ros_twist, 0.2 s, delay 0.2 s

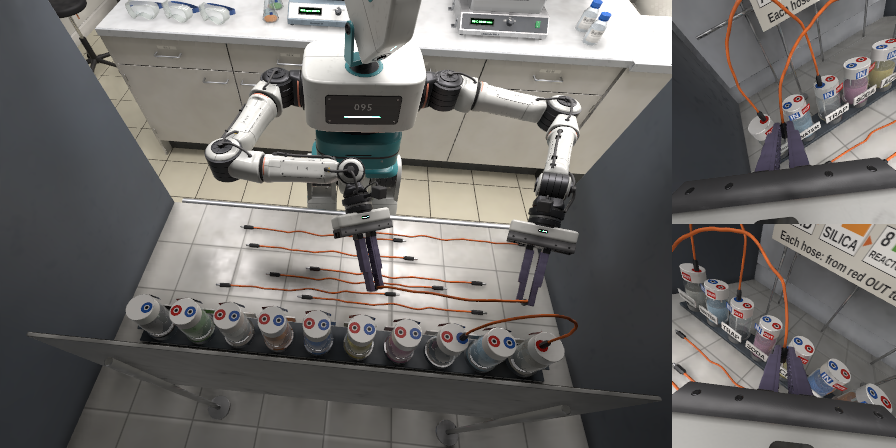R 612 20 184, 84 21 -50, 36 -91 22, 11. L 640 351 182, 83 -25 -49, -41 -88 -24, 11. Base. Camera 930 -70 907, -55 0 -83, -1 100 1

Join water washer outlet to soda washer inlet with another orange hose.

right_twist: {linear: {x: 0.105, y: 0.145, z: 0.056}, angular: {x: 0.38, y: -0.40, z: -0.37}}
right_gripper: {position: 0.000}
left_twist: {linear: {x: 0.082, y: -0.131, z: 0.055}, angular: {x: -0.43, y: -0.36, z: 0.41}}
left_gripper: {position: 0.000}
cmd_vel: {linear: {x: 0.000, y: 0.000}, angular: {z: 0.00}}
